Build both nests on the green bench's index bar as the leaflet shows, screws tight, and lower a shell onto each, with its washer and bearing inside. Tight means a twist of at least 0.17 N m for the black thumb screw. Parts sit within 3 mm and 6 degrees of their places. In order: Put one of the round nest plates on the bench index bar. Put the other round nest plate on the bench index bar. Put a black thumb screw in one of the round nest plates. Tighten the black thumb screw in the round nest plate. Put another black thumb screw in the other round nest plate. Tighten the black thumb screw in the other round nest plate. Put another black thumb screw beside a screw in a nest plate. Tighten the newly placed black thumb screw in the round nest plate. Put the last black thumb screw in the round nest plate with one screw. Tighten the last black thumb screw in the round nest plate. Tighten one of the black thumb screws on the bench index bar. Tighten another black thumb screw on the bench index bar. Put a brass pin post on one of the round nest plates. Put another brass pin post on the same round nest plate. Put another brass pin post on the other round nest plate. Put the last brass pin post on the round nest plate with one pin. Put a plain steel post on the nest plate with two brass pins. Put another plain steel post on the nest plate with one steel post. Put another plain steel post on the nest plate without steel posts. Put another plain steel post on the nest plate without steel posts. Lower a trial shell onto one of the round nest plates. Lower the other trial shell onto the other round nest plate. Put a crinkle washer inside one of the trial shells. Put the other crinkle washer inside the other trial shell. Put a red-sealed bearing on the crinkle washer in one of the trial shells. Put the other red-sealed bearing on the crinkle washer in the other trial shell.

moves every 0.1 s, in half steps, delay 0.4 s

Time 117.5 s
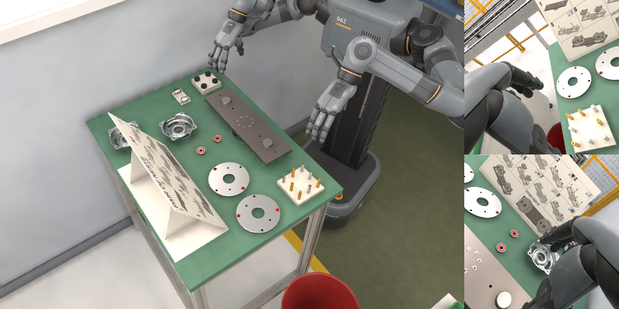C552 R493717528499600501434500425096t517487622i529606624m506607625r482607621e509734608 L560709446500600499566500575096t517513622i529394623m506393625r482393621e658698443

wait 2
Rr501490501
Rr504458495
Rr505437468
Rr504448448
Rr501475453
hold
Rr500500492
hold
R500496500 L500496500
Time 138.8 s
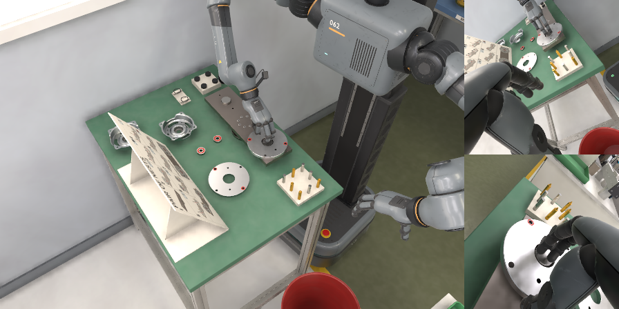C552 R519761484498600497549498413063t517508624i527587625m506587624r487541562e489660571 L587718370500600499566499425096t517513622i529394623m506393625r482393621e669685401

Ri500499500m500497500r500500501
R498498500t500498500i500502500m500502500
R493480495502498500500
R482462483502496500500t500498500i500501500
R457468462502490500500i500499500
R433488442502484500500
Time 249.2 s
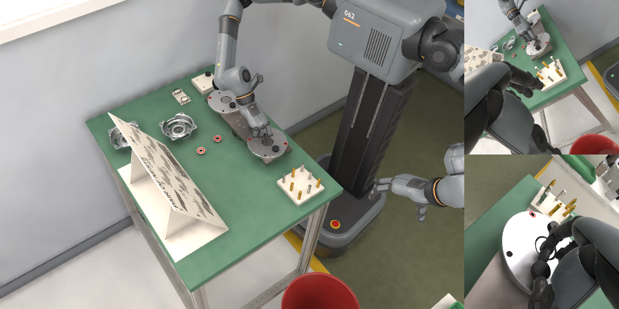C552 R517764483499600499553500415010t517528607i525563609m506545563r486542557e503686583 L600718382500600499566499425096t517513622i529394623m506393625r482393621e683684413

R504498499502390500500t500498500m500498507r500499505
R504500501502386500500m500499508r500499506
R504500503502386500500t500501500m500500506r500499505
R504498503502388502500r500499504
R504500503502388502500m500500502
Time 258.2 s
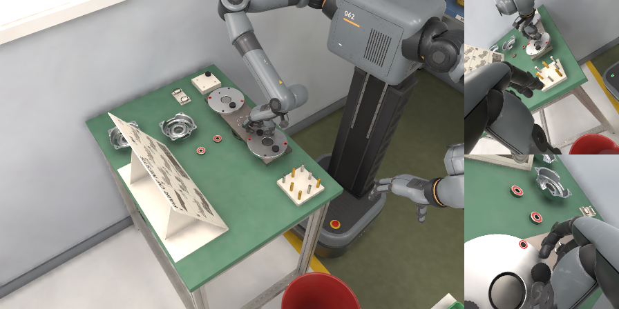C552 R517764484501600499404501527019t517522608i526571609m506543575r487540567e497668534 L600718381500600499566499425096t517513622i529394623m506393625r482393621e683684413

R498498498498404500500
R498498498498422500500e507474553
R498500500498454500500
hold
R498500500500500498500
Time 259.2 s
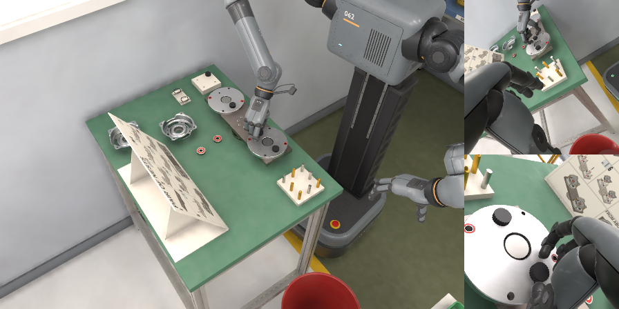C552 R517763484500600500450500413019t517522608i526571609m506543575r487540567e497649556 L600718381500600499566499425096t517513622i529394623m506393625r482393621e683684413

Ri499494500
Rt500497499i499494499
R498500500500506500500i499494499
R498500500500532500500t501500499i500498499
R500500502500564500500t501505499i500497498m500500498r500500498
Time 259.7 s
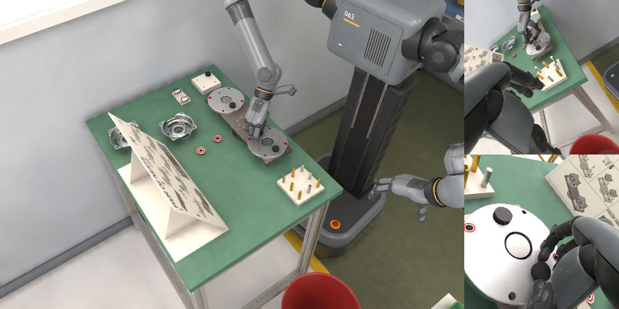C552 R517764484500600500450500414013t517525608i526565609m506543575r487540567e497650556 L600718381500600499566499425096t517513622i529394623m506393625r482393621e683684413

R501500504500590500500t501508498i500495496m500500497r500500497
R504500503500604500500t501507498i500494497
R504500501500610500500t501507498i499492497m500500497r500500497
R504500501502612500500m500500497r500500497
R504500501502612500500i499491496m500500497
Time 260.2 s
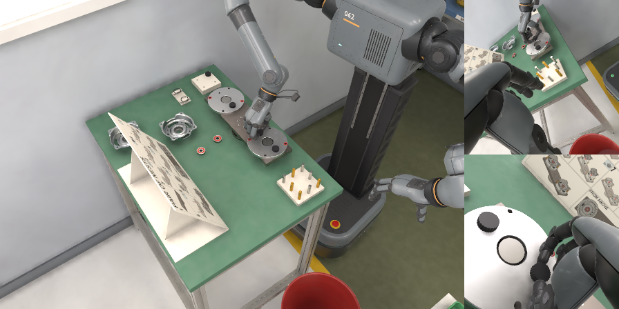C552 R517764484500600500424500435011t517525607i525561609m506543574r487540566e496654553 L600718381500600499566499425096t517513622i529394623m506393625r482393621e683684413

R504502499500612500500i499492496m500500497r500500497e510554455
R504502499500612500500
R505502497500612498500m500500497r500500497e511546475
R503502496500612498500e509528481
R503500494500612498500m500500497r500501498
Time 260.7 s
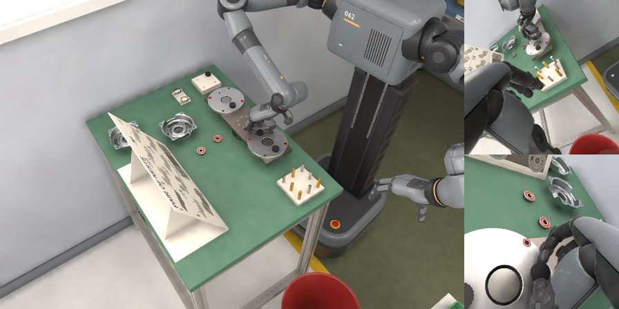C552 R518764485501600499405501531009t516527608i525562609m506543569r487540561e496669538 L600718381500600499566499425096t517513622i529394623m506393625r482393621e683684413

R501500494500612500500
R501500494500612500500
R499500494498612500500m500501499r500501499
R499500494498612500500
R497500494498612500500
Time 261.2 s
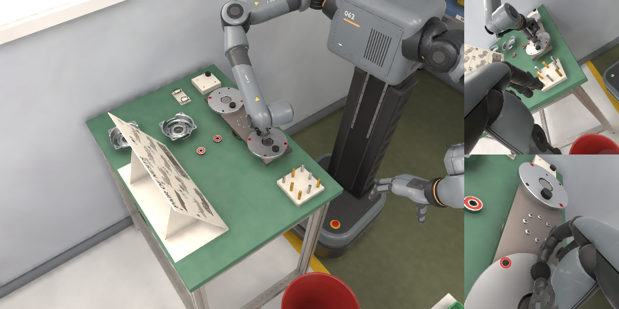C552 R519764485501600499480501598009t516528608i525562609m506544565r487541558e499680532 L600718381500600499566499425096t517513622i529394623m506393625r482393621e683684413

R497500495498610500500
R497500495498612500500
R495500495498612500500
R494500497498612500500
R494500497498614500500
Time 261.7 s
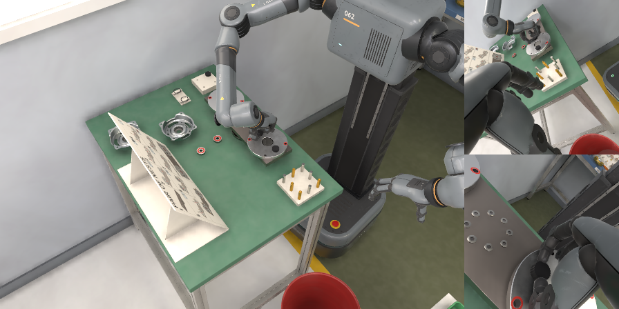C552 R519765483500600499575501566009t517528608i525563609m506544563r487542557e498688542 L600718381500600499566499425096t517513622i529394623m506393625r482393621e683684413

R494500499498612500500
R494500499498610500500
R496500499498600500500
R496500501498580500500
R498500500498546500500
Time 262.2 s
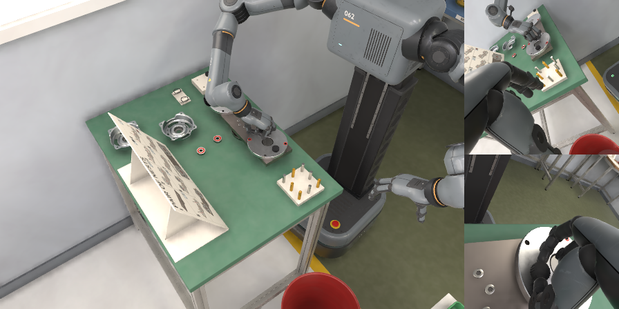C552 R518765483499600500595501468009t517528608i525562609m506544563r487542557e499690566 L600718381500600499566499425096t517513622i529394623m506393625r482393621e683684413

hold
R498500500500502502500t502504498i499492496r500501500
Rt502505498
Ri499491496
Rt501504498i499493497
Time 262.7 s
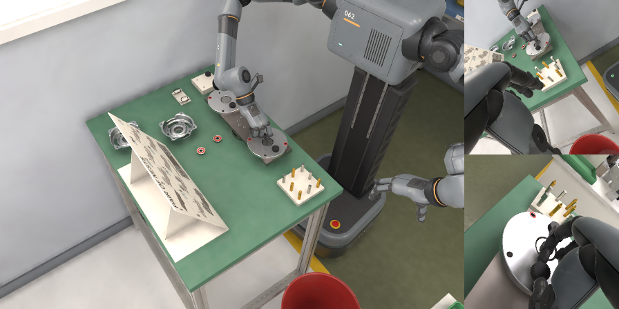C552 R517764483499600499553499415009t517528608i525562609m506544563r487542557e502684582 L600718382500600499566499425096t517513622i529394623m506393625r482393621e683684413

R500498500t500501499i500498499
Rt500499500i500501500
Rt500498500i500501500
R500498498500494500500t500498500i500502500
R500498498500468500500t500497500i500502500
R502496498500436500500t500494501i501507499m500500502r500499501
R502498500500410500500t500495500m500500506r500499505
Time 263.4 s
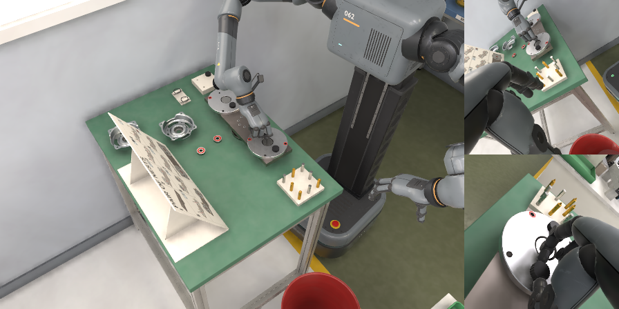C552 R517764483499600499553500415011t517527608i525564610m506544563r486543557e502683582 L600718381500600499566499425096t517513622i529394623m506393625r482393621e683684413

R502500498500396500500t500499499
R504500499502388500500t500501499i500501500m500500506r500499505
R506498501502388500500m500500505r500499505
R506498503502388502500m500499505
R504500503502390502500r500499503
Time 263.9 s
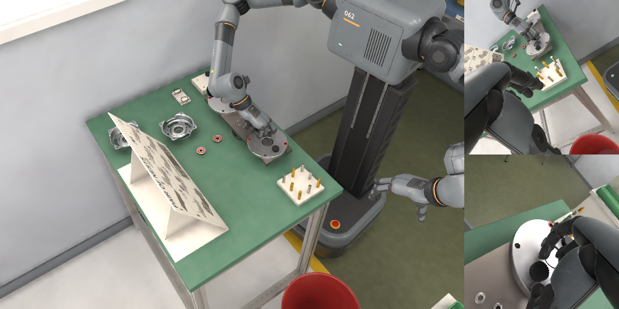C552 R517764483499600498588500453020t517520608i526570609m506544567r487542559e501687575 L600718382500600499566499425096t517513622i529394623m506393625r482393621e683684413

R502500502502388502500m500500502
R501500504502386502500r500500501
R499500504502388502500r500500501
R499500504502388502500
R499500504500388502500e501450448
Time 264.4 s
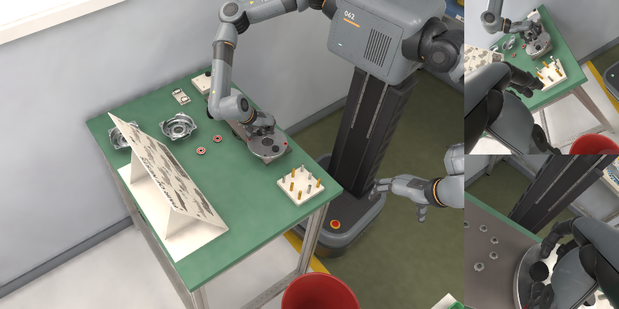C552 R518764483500600498585501552019t517522607i526571609m506543574r487540566e498690551 L600718381500600499566499425096t517513622i529394623m506393625r482393621e683684413

R499500506500388502500
R497498506502388502500
R497500504502388502500
R496500501500388502500
R495500503500388500500
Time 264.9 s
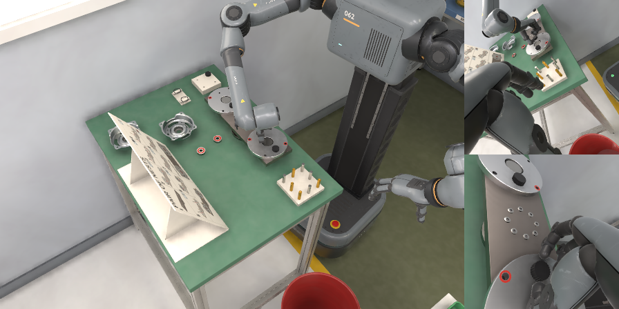C552 R518764484501600498497502600019t517522607i526571609m506544575r487540567e499683535 L600718381500600499566499425096t517513622i529394623m506393625r482393621e683684413

R496498501500390500500e494444517
R496498501500390502500
R496498499500390502500
R498500498500392500500
R498500498500390500500
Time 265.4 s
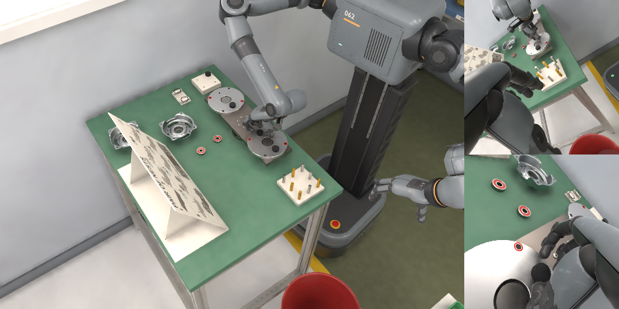C552 R518764485501600500411501546019t517522607i526571609m506544575r487540567e498671532 L600718381500600499566499425096t517513622i529394623m506393625r482393621e683684413

R498498500498392500500
R498498500498404500500
R498500498500422500500e505476553
R498500498500456498500
R496500499498486498500
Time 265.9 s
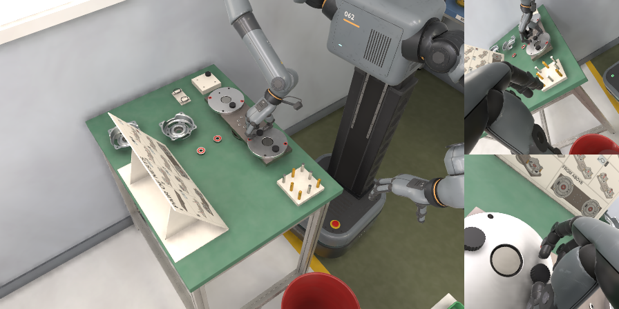C552 R517764484500600500416500446019t517522607i526571609m506544575r487540567e496656544 L600718381500600499566500425096t517513622i529394623m506393625r482393621e682684413

hold
R500500500
R500500500500500500500t500503500i500497500
R500504500t500505500i499495500
R500506500
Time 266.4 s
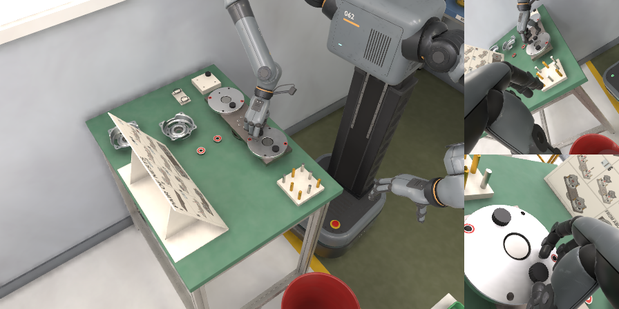C552 R517764484500600499450499414019t517522607i526571609m506544575r487540567e497649556 L600718381500600499566499425096t517513622i529394623m506393625r482393621e683684413

Ri499495500
Rt500497500i499495500
Ri499495500
R498500498500506500500i499495500
R500502500500534500500t501505499i500496498m500500499r500500499
R501500504500564500500t501512497i499492495m500500497r500500497
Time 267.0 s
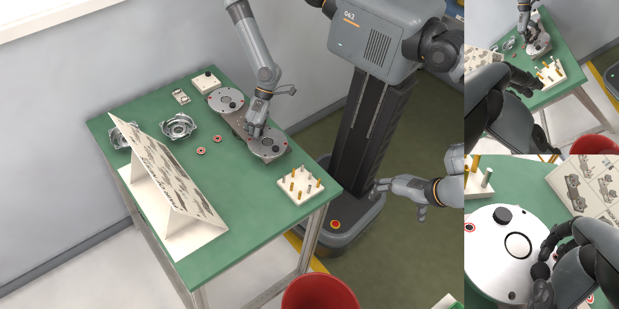C552 R517764484500600499450499413012t517526607i526565609m506544575r487540567e497650556 L600718381500600499566499425096t517513622i529394623m506393625r482393621e683684413

R501500504500590500500t502515495i499490493
R502500502500604500500t502514495i499487492m500500497r500500497
R502500502500610500500m500500497r500500497e502556426
R502500500502614500500i499486491m500500497r500500497
R504500501502612498500m500500497r500500497
